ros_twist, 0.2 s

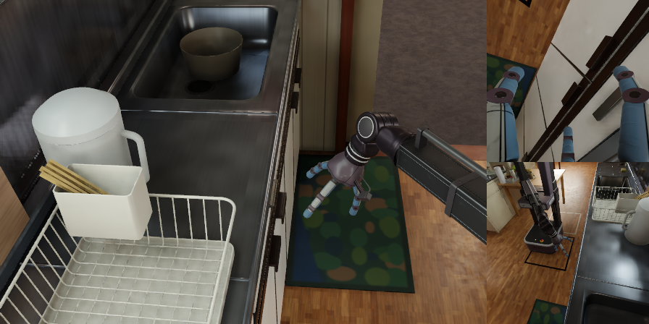R 599 519 22, 0 44 -90, 0 90 44, 142, tips 0 -81 147, 72 41 146, -71 42 146. Camera -436 511 973, 77 15 -62, 14 -99 -7

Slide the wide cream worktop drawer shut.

twist: {linear: {x: -0.001, y: 0.001, z: 0.000}, angular: {x: 0.00, y: 0.00, z: 0.00}}
gripper: {position: 0.142}
thumb: {thumb_x: 0.000, thumb_y: 0.000, thumb_z: 0.000}
index: {index_x: 0.000, index_y: 0.000, index_z: 0.000}
middle: {middle_x: 0.000, middle_y: 0.000, middle_z: 0.000}
